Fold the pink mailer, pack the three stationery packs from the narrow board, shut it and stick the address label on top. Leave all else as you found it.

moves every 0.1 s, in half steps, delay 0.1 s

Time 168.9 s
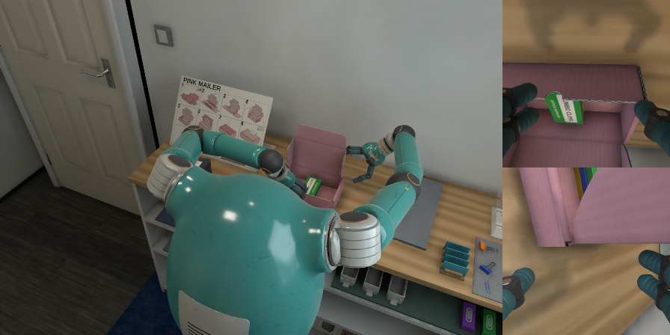C540 R586744533433573514438435544089t500446645i512552647m488553647e602695454 L532742503530586542414505551081t500550646i512452646m488451647e449700521

R470500517 L546528476517498507500t500500499i500500501m500501500e589484486
R458500523e485494514 L527528496509500505500t500501500e545490492
R451500523502500499500e484496512 L517530512i500499500m500499500
R456498515504498500500e491504504 L511528523
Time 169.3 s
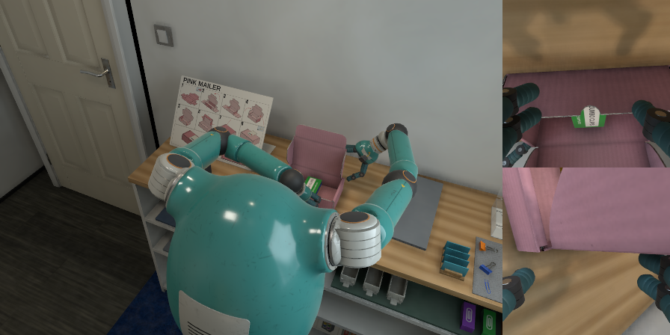C540 R579744537433573514438435544089t500446645i512552647m488553647e600694457 L542748500525582552413494550079t500549645i512452647m488453647e470700518

R462498505508494503500e502512495 L510526526
R476500496518490505500 L507516519500500500500
R485498487527486505500 L503506507
R488494484532484502500
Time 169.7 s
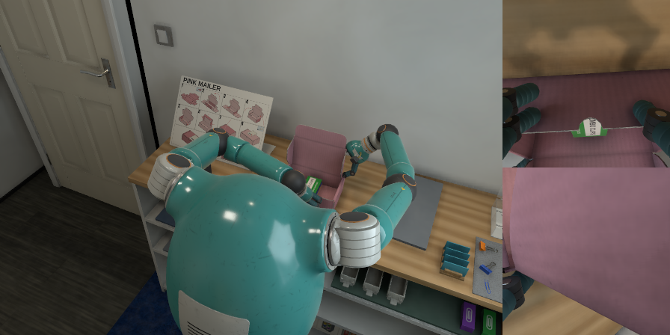C540 R573744538431571516437431536089t500446645i512552647m488553647e600697455 L543752504525582552414494550080t500549645i512452646m488452646e468701518

R483496484534484501500
R479500484535484499500i500501500
R477502484535484494500 L501502502
R475506485533482491500 L501510502
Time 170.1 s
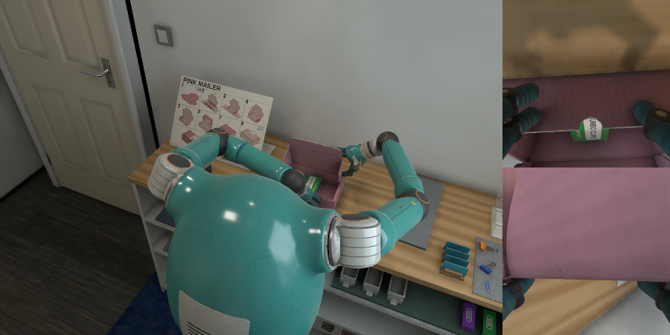C540 R570742535429566525435425511089t500446645i512552647m488553647e607703446 L543752504525582552413495550080t500550645i512452646m488452646e468701518

R475508485532482489500 L501520502m500499500
R478510486528480484500i500502500 L499526503t500499500
R479510488524478480500 L499526503
R484512490514478473500 L501516502
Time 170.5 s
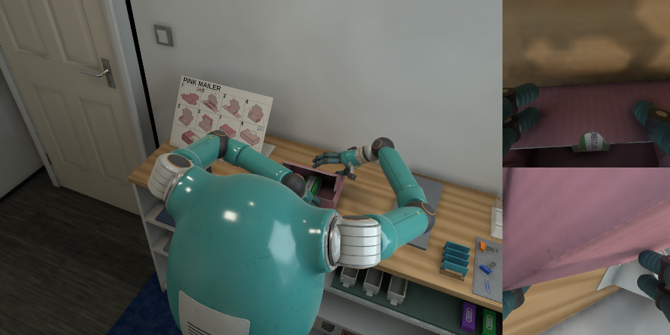C540 R565743532432566532428433483089t500446645i512552647m488553647e610708440 L543756504525582552413494550081t500550645i512452646m488452646e468703517

R491514491507482468500i500502500 L499506498498500501500t500499501
R492512493501484466500 L490496478489500505500
R493512495498486468500 L480492459478500510500
R494512496495488467500i500498500 L477488453471500514500
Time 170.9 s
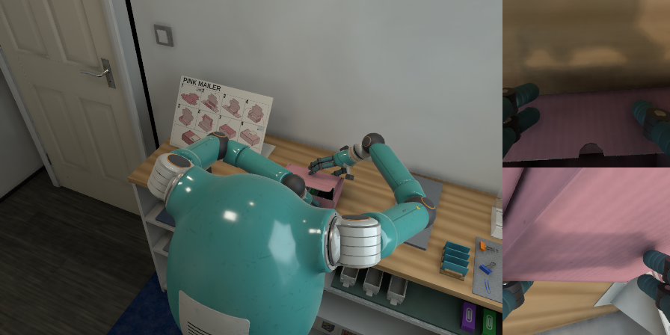C540 R563745531441576528419448471091t500446645i512556646m488553647e610705441 L542757502523584550413495550080t500549646i512452646m488452646e468704517

R493512499492490466500e489464532 L478484455468500516500t500501499
R493512499488492466500i500497500 L483478459468502516500
R496508500490494469500i500497500 L487476464469504515500
R498506501493496481500i500496500 L499476465473514517500e515478504
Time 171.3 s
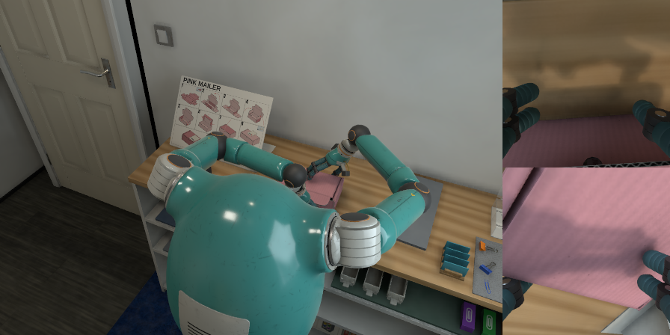C540 R562748530462591518411469467091t500446645i512555646m488553647e608698448 L537753491513596527415497552080t500549645i512452646m488452646e467704517

L508478465479524517500e528456508
Ri500496501 L516478468486530513500e531458505
L517482472489530510500e528474498
Ri500495501 L510490484494520505500
